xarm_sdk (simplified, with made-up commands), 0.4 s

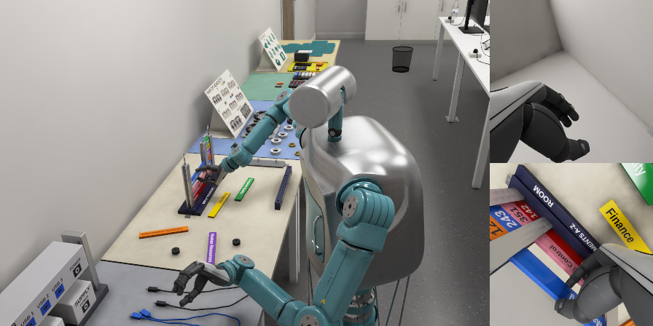R 476 -553 118, 93 -36 -1, -1 -1 -100, 11, tips 16 29 124, 16 65 125, 7 45 62. L 542 236 221, 70 70 -17, -13 -12 -98, 32, tips 14 -23 125, 21 -70 125, 4 -70 125. Base. Camera 445 1057 1005, -9 -88 -47, -99 13 -6
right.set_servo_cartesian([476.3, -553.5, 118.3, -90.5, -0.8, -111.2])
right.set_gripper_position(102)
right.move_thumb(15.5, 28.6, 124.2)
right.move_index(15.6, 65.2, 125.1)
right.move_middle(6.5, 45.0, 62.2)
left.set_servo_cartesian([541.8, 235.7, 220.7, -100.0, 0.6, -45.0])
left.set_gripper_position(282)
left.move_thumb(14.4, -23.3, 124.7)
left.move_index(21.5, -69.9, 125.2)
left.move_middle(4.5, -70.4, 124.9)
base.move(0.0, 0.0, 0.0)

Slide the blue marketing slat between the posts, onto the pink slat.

right.set_servo_cartesian([476.8, -553.7, 117.4, -90.5, -0.8, -111.2])
right.set_gripper_position(110)
right.move_thumb(15.5, 27.5, 124.2)
right.move_index(15.6, 66.6, 125.2)
right.move_middle(6.5, 45.0, 62.1)
left.set_servo_cartesian([541.9, 235.6, 220.4, -100.0, 0.6, -45.0])
left.set_gripper_position(283)
left.move_thumb(14.5, -23.2, 124.7)
left.move_index(21.4, -69.9, 125.2)
left.move_middle(4.5, -70.5, 124.9)
base.move(-0.1, -0.1, 0.0)
